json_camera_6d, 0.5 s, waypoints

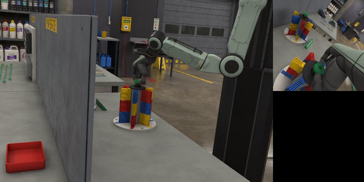R 10 -35 1460, -8 97 23, -38 -24 89, 18, tips 22 31 129, 23 81 130, 8 54 76, -13 51 68. Base. Camera 510, 7 -97 -23
{"arm": {"position": [0.010, -0.035, 1.460], "rotation": [-0.921, 0.014, -0.389, -0.381, -0.241, 0.893], "gripper": 0.018, "thumb": [0.022, 0.031, 0.129], "index": [0.023, 0.081, 0.130], "middle": [0.008, 0.054, 0.076], "ring": [-0.013, 0.051, 0.068]}, "base": [0.000, 0.000, 0.000]}

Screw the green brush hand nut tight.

{"arm": {"position": [0.008, -0.034, 1.458], "rotation": [-0.933, -0.154, 0.326, 0.351, -0.186, 0.918], "gripper": 0.003, "thumb": [0.022, 0.035, 0.127], "index": [0.023, 0.077, 0.129], "middle": [0.008, 0.054, 0.075], "ring": [-0.013, 0.051, 0.068]}, "base": [0.000, 0.000, 0.000]}
